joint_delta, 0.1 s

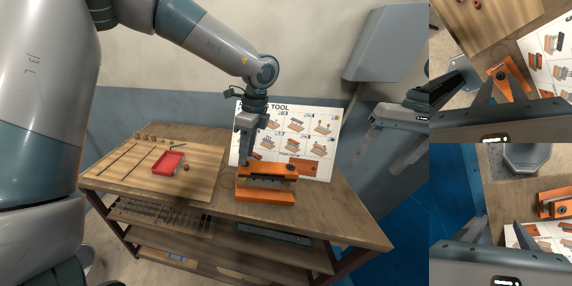R joints 113 46 -91 97 -72 103 -120, 590 -280 185, 0 0 -100, 11 99 0, 74. L joints 142 15 -131 107 -43 63 138, 524 74 158, 0 0 -100, 98 -21 0, 42. Torso joints 578. Base. Head 22 33. Camera 137 34 463, 77 31 -55, 37 -93 0

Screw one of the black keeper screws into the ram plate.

L495490481512498470588500 B500500500 E499500
